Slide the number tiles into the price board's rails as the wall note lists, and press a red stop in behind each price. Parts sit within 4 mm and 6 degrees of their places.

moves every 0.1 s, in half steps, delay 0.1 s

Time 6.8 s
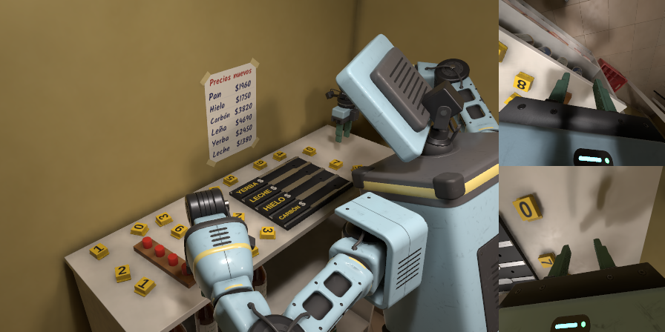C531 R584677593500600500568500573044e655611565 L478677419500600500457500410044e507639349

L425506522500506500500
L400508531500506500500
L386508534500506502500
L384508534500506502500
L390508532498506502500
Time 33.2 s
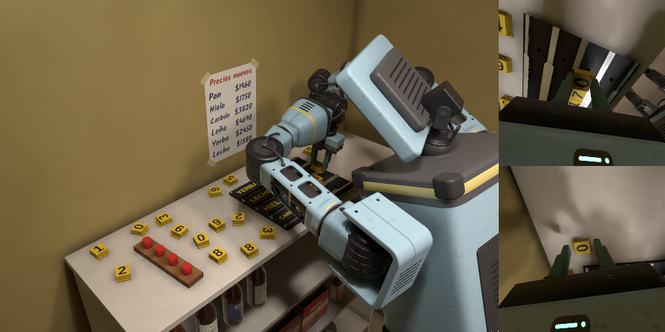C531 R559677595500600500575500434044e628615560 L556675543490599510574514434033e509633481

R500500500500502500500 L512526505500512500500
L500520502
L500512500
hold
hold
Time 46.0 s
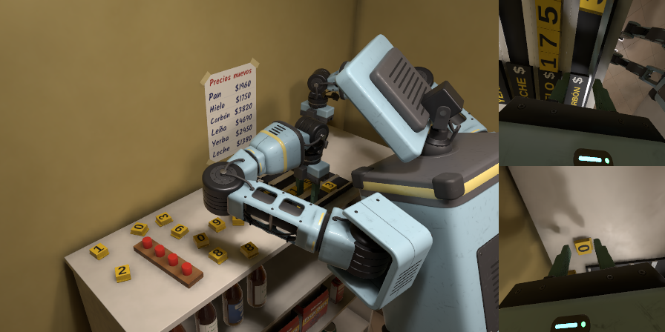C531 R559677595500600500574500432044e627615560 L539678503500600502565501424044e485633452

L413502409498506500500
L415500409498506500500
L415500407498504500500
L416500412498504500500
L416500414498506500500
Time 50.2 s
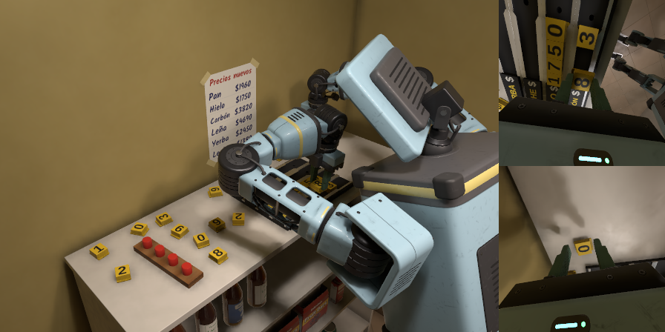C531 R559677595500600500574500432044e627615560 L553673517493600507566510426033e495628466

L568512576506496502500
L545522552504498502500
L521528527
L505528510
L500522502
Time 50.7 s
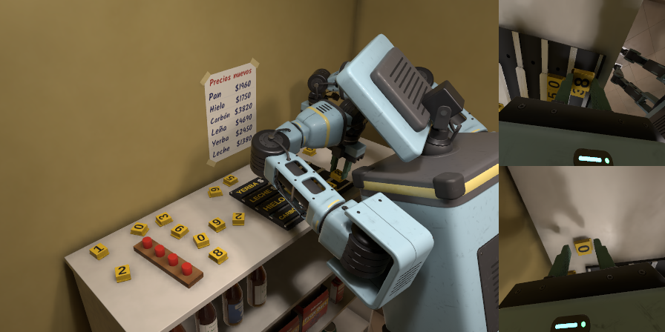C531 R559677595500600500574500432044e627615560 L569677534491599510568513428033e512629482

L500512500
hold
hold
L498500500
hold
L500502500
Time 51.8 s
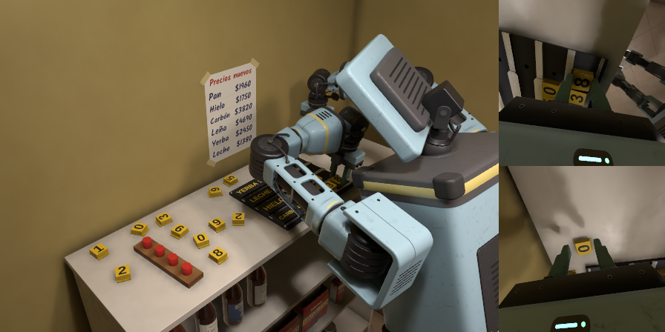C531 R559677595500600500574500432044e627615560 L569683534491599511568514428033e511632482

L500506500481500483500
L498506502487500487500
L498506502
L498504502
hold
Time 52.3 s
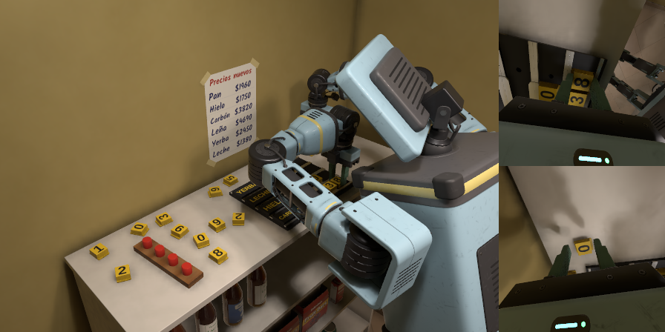C531 R559677595500600500574500432044e627615560 L569683534501600501568500427033e510635482

hold
L492504496
L487504489
L477504481e475494481
L471504474
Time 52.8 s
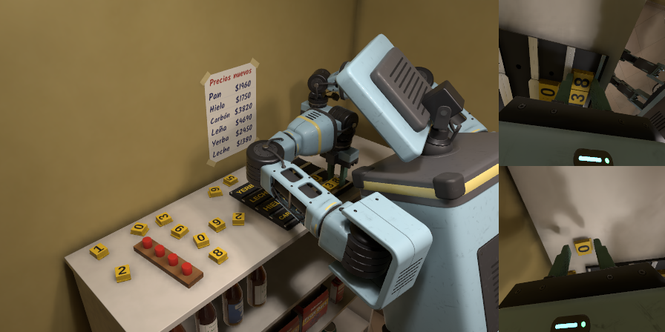C531 R559677595500600500574500432044e627615560 L567683532501600502568501427033e509635481

L469504472
L473502477
L483502485
L490502491500500502511
hold
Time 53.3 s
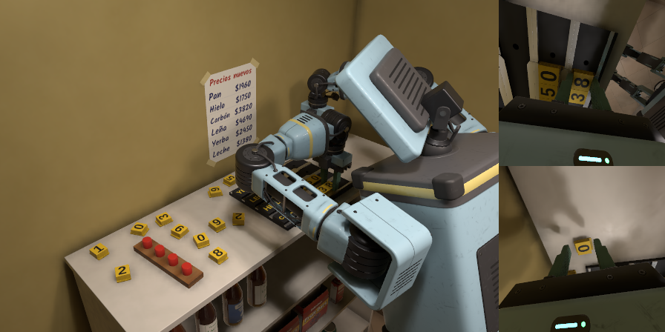C531 R559677595500600500574500432044e627615560 L561684527500600502568501427034e502635476

L498502500500500500500
hold
hold
hold
R494504496 L500486500
R489508489 L496470498500494500500
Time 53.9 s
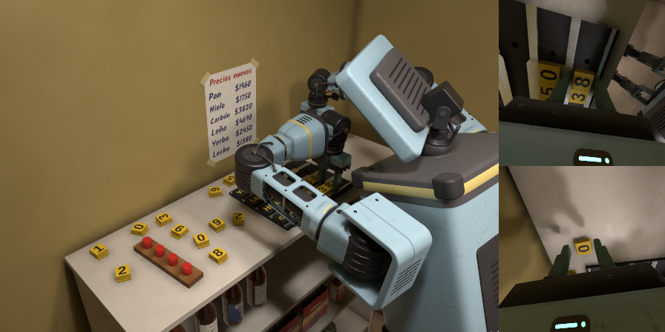C531 R559677595500600500574500432044e627615560 L561684527500600501568501427044e502635475

R481514481 L479462489500476500500
R477518477 L457464480498454500500
R483520483 L428478466498428500500
R492516494 L406492455500408500500
R498510500 L393500448498398500500
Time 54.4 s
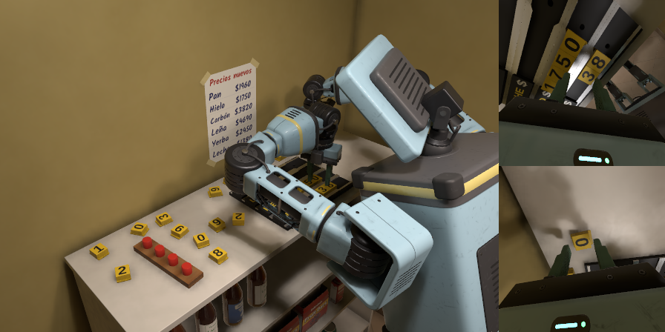C531 R555682591500600500574500432044e624617559 L549676521500600501592501462044e496630468

R500504500 L389500446498396500500e443494405
R500502500 L387500446498394500500e449492399
L387500446498394500500
L387502444498394500500
L389500446498396500500
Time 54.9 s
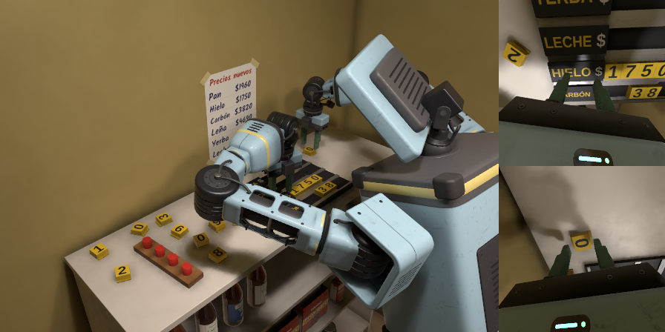C531 R555683591500600500574500432044e624618559 L519676506500600501583500555044e481630442

L391502448498396500500
L398504453498400500500
L420510462498418502500e493504442
L445518473498442502500
L473522487500468502500
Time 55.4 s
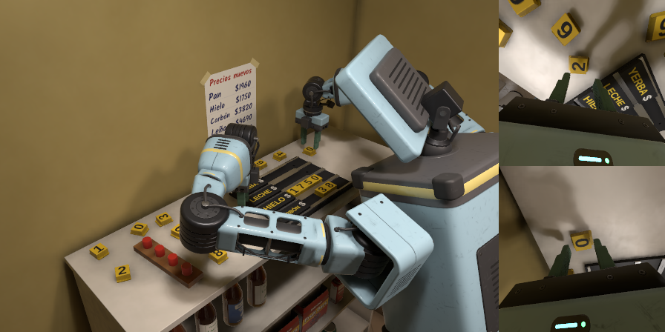C531 R554683591500600500574500432044e624618559 L493678494500600500512500599044e476632420

L490522495500488500500
L498518500
L500510500
hold
hold
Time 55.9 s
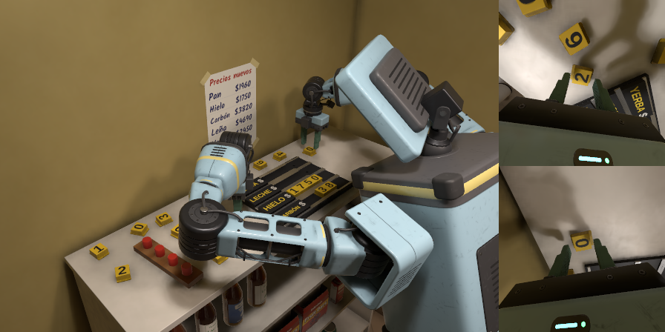C531 R555683591500600500574500432044e624618559 L491682493500600500502500600044e476634417

hold
R500506500 L500506500
R500514500 L500512500
R502522500 L500520500
R500522500 L500522500
R500516500 L500518500
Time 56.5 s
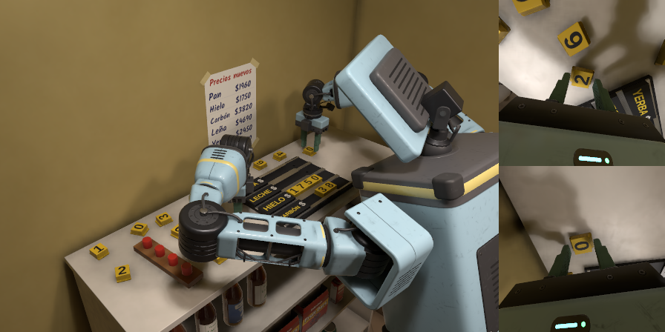C531 R555686591500600500574500432044e624619559 L491685493500600500502500600044e476635417

R500510500500500500480 L498510500500500500481
hold
hold
hold
L502498500
L502486500500502500500
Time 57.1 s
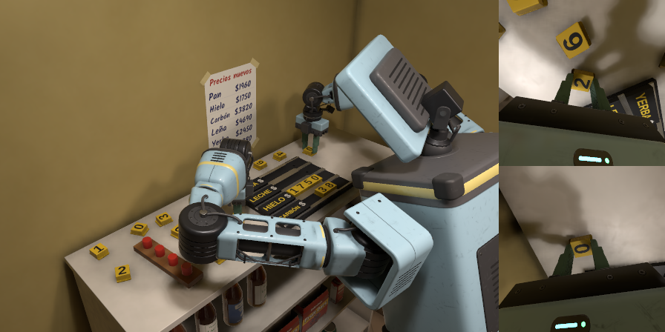C531 R555688591500600500574500432033e624620560 L491687493500600500502500600033e476636417

L506470504500506500500
L523448513500524500500
L547436524498546502500
L580450542496572502500e512464569
L605472555494592502500
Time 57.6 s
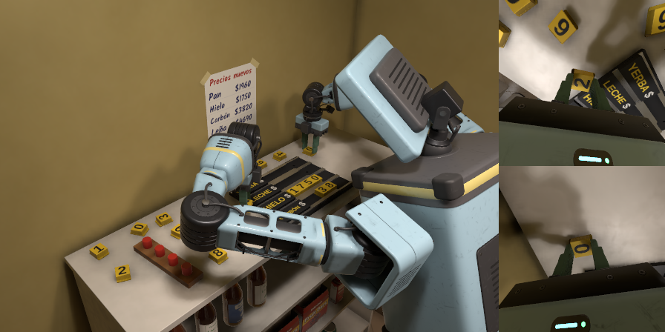C531 R555688591500600500574500432033e624620560 L498675496499600499527501596033e476632421

L619490562496600504500
L623498562496602504500
L625500565498604504500
L625500567500606504500e560486611
L625500567500606504500
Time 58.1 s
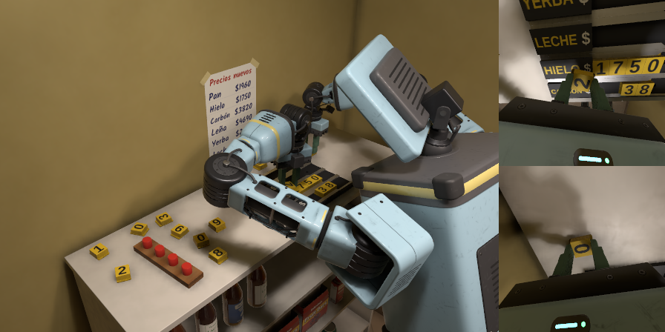C531 R555688591500600500574500432033e624620560 L531673513493600498594508533033e486627451

L623500566502604504500
L621502566502604504500
L615504562504598504500
L592512549504582504500
L562522535504560502500
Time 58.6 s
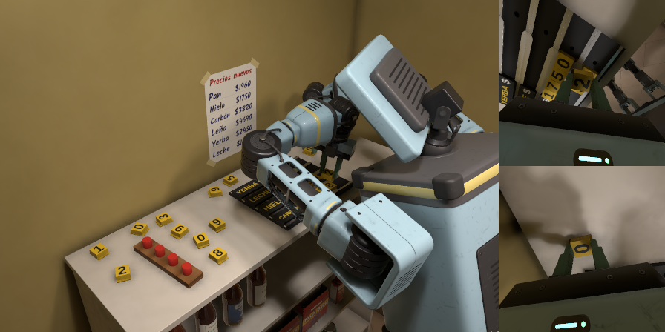C531 R555688591500600500574500432033e624620560 L563674531489599507582513444033e506626477

L531528520502532500500
L510528507502512500500
L500520500
L498512498
hold
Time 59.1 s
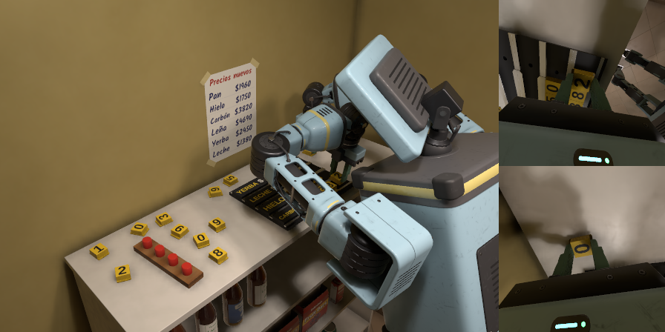C531 R555688591500600500574500432033e624620560 L569680534490599510568514428033e512630483

hold
L500500500
hold
L500502502
L500510500
L502516500500500502500
L502512498
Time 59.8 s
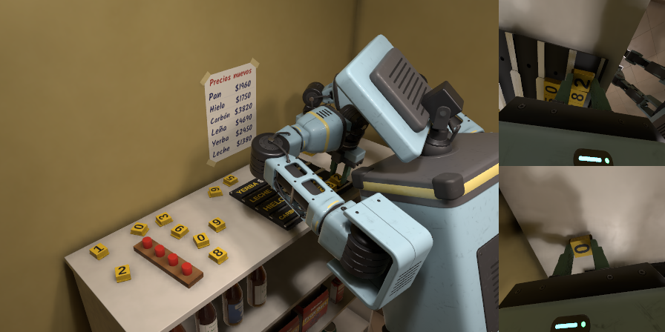C531 R555688591500600500574500432033e624620560 L569682534490599510568514428033e512631483

L504506498496500498500
L502504498489500489500
L500506500481500483500
L498506502487500485500
L498506502
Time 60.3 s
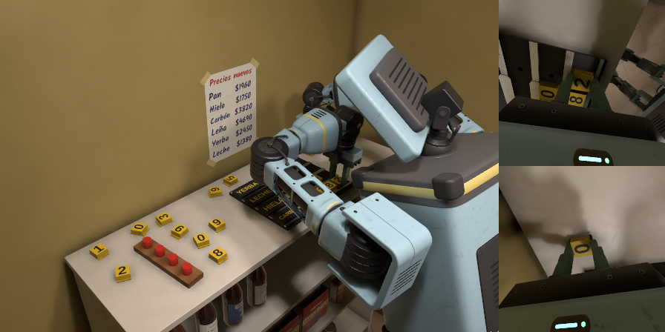C531 R555688591500600500574500432033e624620560 L569684534498600501569502427033e512634483

L498502500500500500500
hold
hold
L494502496
L487502489
L477502481
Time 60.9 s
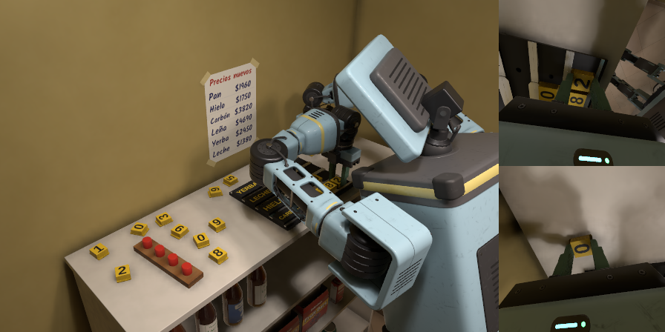C531 R555688591500600500574500432033e624620560 L569684534499600500569501427033e511635483

L471502474
L471502472
L475502477
L485502485
L492502494498500500511
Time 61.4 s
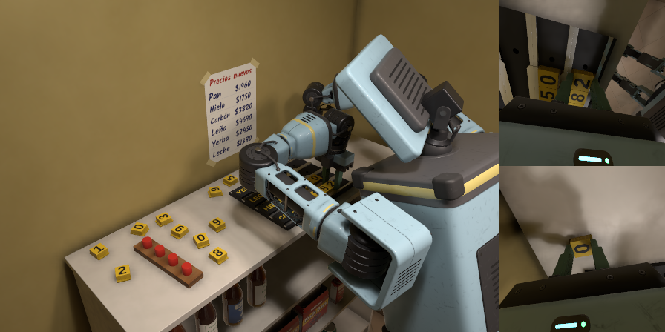C531 R555688591500600500574500432033e624620560 L562684528499600501568501427033e504635477

L496502498
hold
L500500500
hold
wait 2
R500488500 L500486500
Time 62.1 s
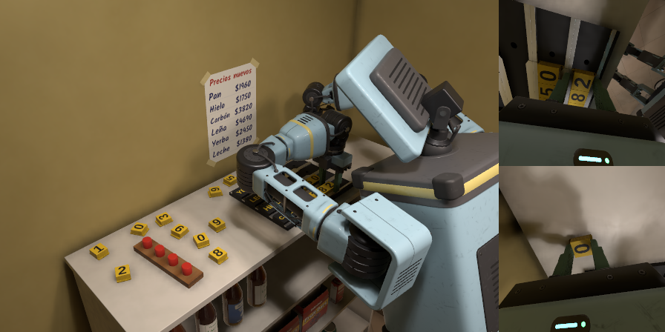C531 R555688591500600500574500432033e624620560 L561684527499600500569501427044e503636477

R500472496500494498500 L496472498
R503452486500476498500 L481462487502502500500e485476481
R507442474500456498500 L457462474502504500500e466478462
R512458457498432498500 L428474456502506498500e445492439
R515482441498410496500 L407492443500508498500e430508418
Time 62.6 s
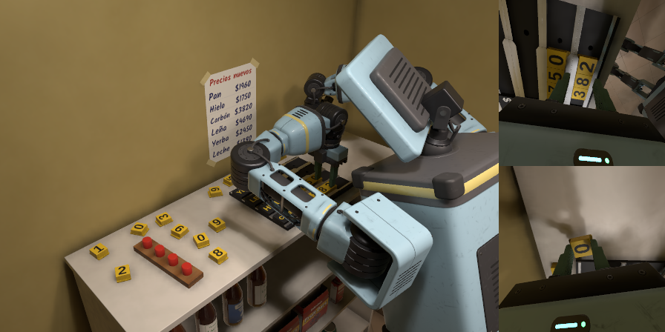C531 R556677587501600500587499451033e626615559 L555676523499600501567501426044e500631472

R517498435500400494500 L393500436500508498500e427514402
R517498435500400494500 L391500434502510498500e433514392
R519500433500398496500 L389500432502510496500e444514387
R519500433502398496500 L389500434500510498500
R519500433502398496500 L389500434500510498500
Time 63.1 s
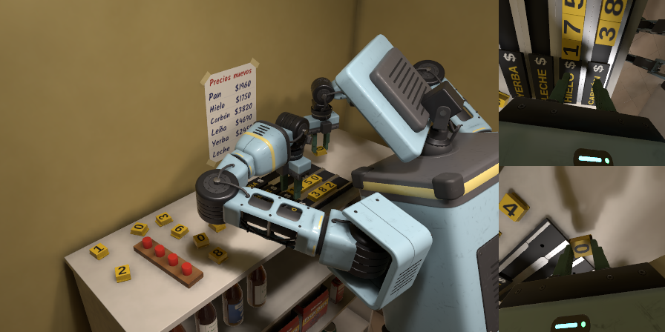C531 R561676569504600503591495541033e633610560 L526676505502600503560501420044e482634445

R517500435502398496500 L391500432500510498500
R517500435504398496500e514492501 L389502432500508498500
R515500435504398496500e516492501 L389500434502508498500
R515500433504398498500e516496503 L389500434502510498500
R515500433504398500500 L389500434500510498500
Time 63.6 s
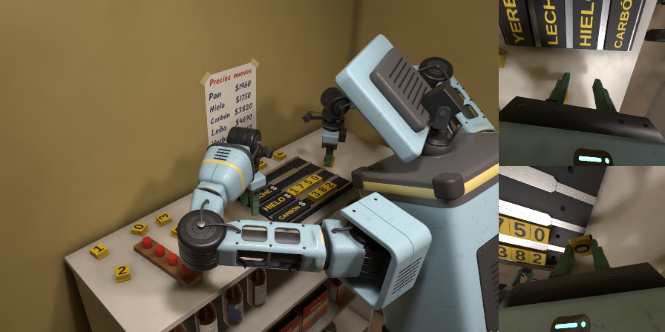C531 R565676551501599510518490598033e639609561 L496676487505600504553501415044e475639415

R515500435504400500500 L389500434500510498500
R513504439504404500500 L391500434500510498500
R511510450504420500500e508508506 L389500434500510500500
R508514466502444500500e508508506 L389500434500510500500
R503516482500468500500e502508504 L389500434502510498500e510498464
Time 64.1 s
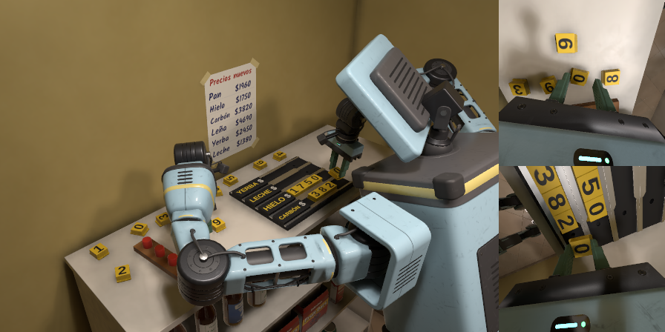C531 R569678536491599511439486578033e642610563 L466676469507600504545500411044e478642395

R500518494 L389502434502508498500e507496476
R498512500 L387500432500508500500
R500508500 L389502432500510500500
L391502436500510498500
R500500500500500500500 L399502441500510498500
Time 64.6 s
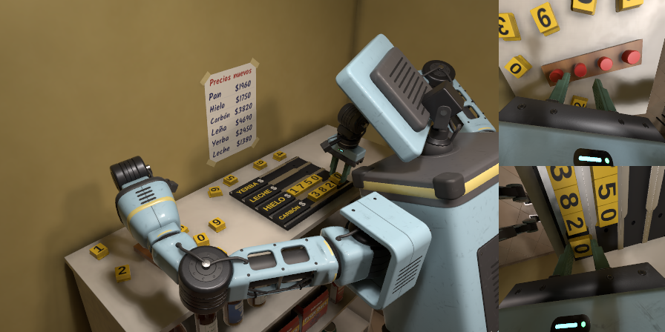C531 R569681534490599510432486572033e641611563 L436676450510599504538500407044e479642390

R500500502 L422510454500508500500
L446518469500506502500
L471522484
L490522497
L498516502
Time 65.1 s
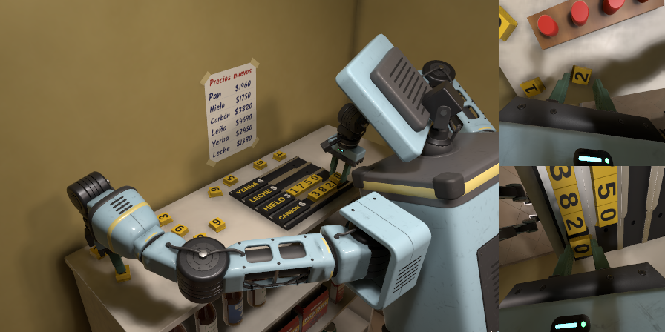C531 R569681534490599510432486572033e642612563 L421680441512599504533500405044e477642396

L500508502
hold
hold
hold
hold
R502512498
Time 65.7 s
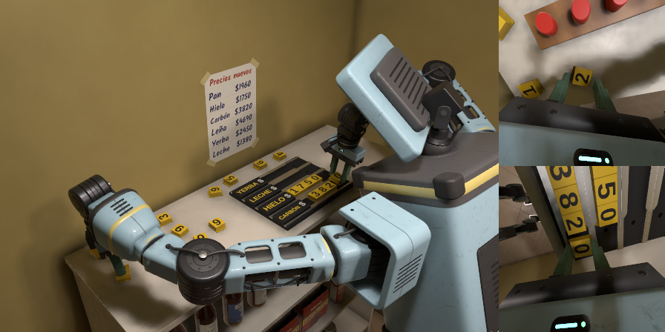C531 R569681534490599510432486572033e642612563 L421681441511599504533500405044e477642396

R502520498
R504516498500500498500
R504506498496500496500
R502504498489500489500
R498506500481500483500
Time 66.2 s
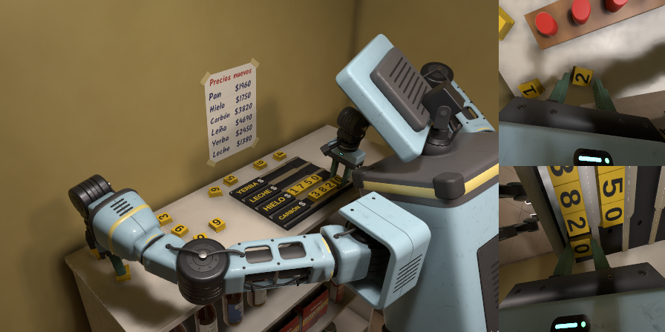C531 R570684534493599508432489573033e641613564 L421681441511599504533500405044e477642396

R498508500485500487500
R498506502
hold
hold
R498506502502500500500
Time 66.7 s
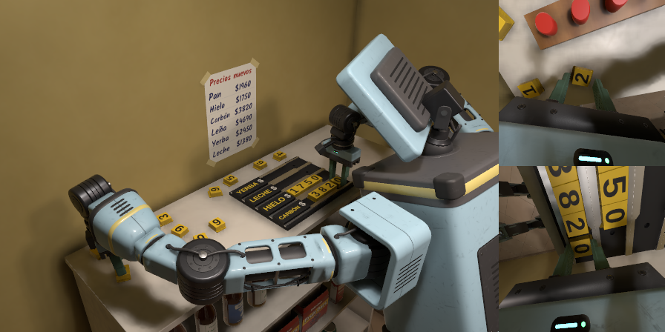C531 R570684534500600499432501573033e639616564 L421681441511599504533500405044e477642396

hold
hold
R494504496
R489502489
R479502483
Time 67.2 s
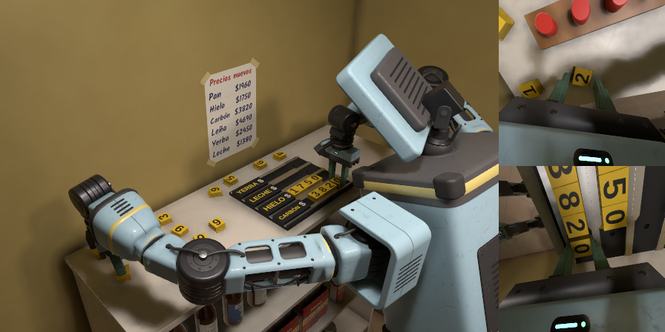C531 R569685534501600500432501573033e638616564 L421681441511599504533500405044e477642396

R473502477
R473502475
R475502477
R481502483
R489502489
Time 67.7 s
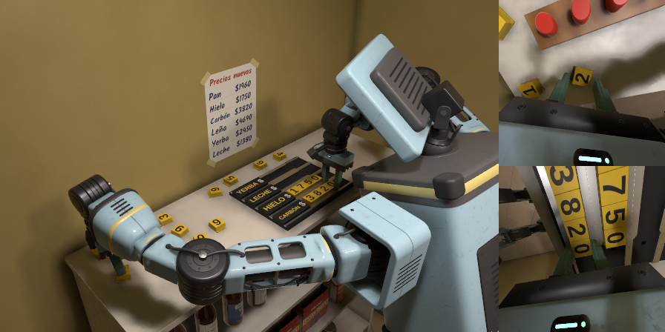C531 R563685528501600500432500573033e631616561 L421681441511599504533500405044e477642396

R494502496
R498502500500500502511
R498502500
R498502500500500500500
hold
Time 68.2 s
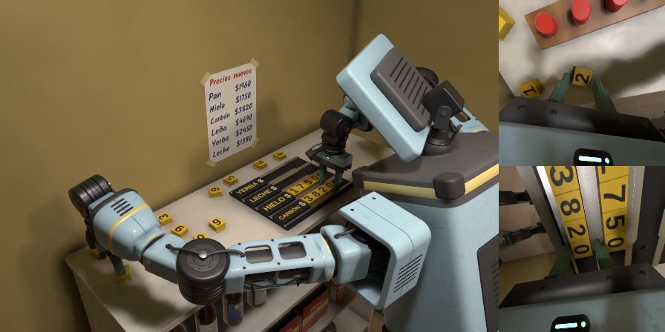C531 R562685527500600500432500573044e629616561 L421681441511599504533500405044e477642396

hold
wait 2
L500506500
L500514498
L500520498
L502522500
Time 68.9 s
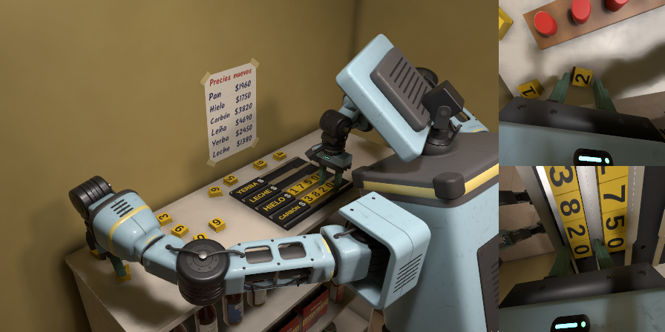C531 R562685527500600500432500573044e629616561 L421683441511599504533500405044e478643396

L502516500
L500508500500500500480
hold
hold
hold
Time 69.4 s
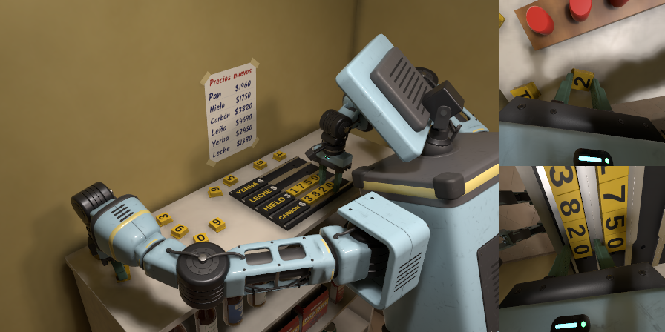C531 R562685527500600500432500573044e629616561 L421686441511599504533500405033e478644395

R500498500 L500498500
R500486500 L500488500
R502474506500504502500 L500472502
R505472526498518504500 L506450506
R507478552494532506500e543490512 L517436517
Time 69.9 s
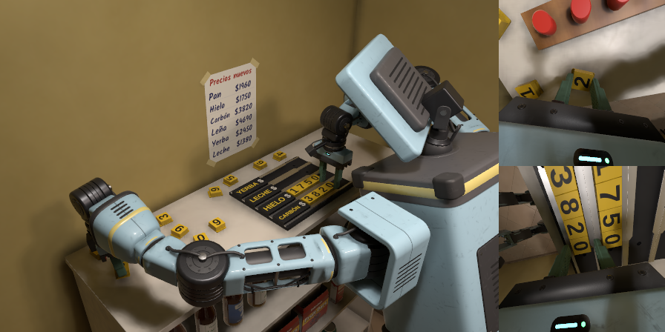C531 R562681528499600500434500575044e630615561 L421682441511599504533500405033e478643396

R512486587493550510500 L540450542500496500500e500484502
R516492617493566514500 L563472567502492500500e500488496
R519496633493572516500 L582488586502492500500
R519498639495574516500 L593498597504492500500
R517496641499574516500 L597500603504490500500
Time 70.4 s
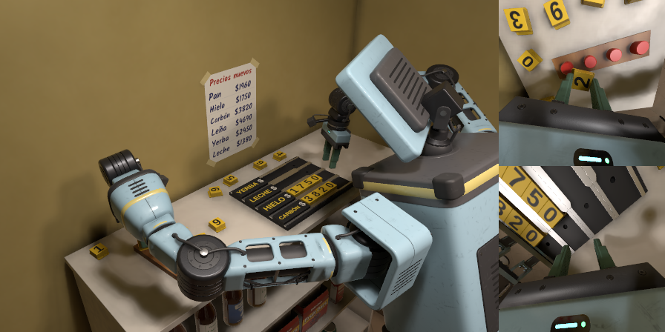C531 R565678556487599497482501598044e647616566 L436673457510599505537501407033e478640396

R517496643503574518500 L599502603504490498500
R519496643505574518500 L599502603504490498500
R521496643505574516500e526502501 L599502603504490500500
R519496629507568514500 L599500605504490500500e495490560
R517494607509558511500 L597500601504490500500e496492572
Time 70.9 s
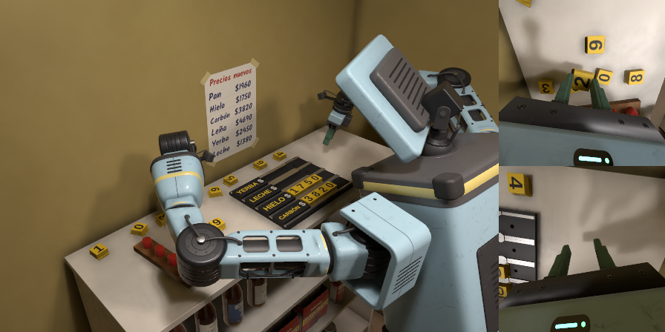C531 R571678594475596513549501587044e658619568 L463673485508599509546505411033e476641406

R510496571508540506500 L597498601504490500500e500492580
R504500536506522504500 L597502601502490500500
R499498514504510502500 L597498603504490502500
L597500603504490502500
L597500601504490502500
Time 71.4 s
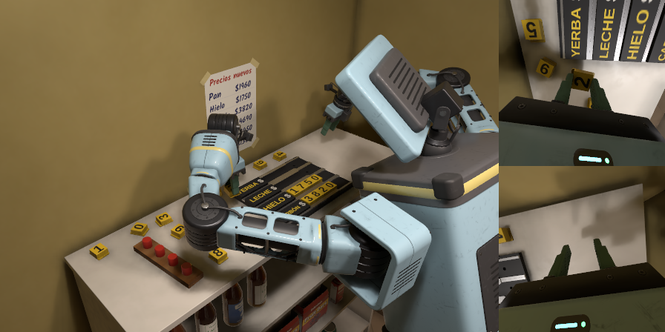C531 R573677608476594525571500571044e658619568 L489673512506599513554508416033e476639428

L597500601502490502500
L597500601502490500500e546484609
L597500603504490502500
L597500603506490502500
L595500599504492502500
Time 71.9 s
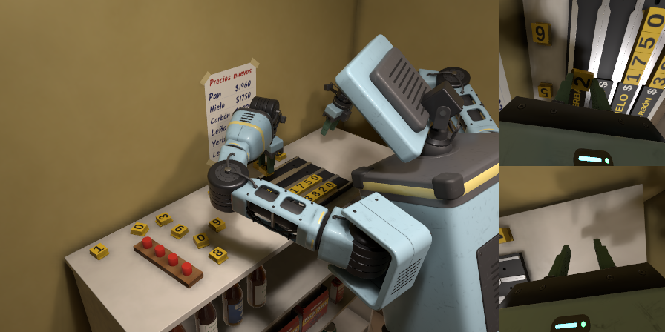C531 R573677607476594525571500571044e658619568 L515673540503599515561510422033e487635457

L593500599504492502500
L589504593504490502500
L568512574504492502500
L545520550
L521526525502498500500
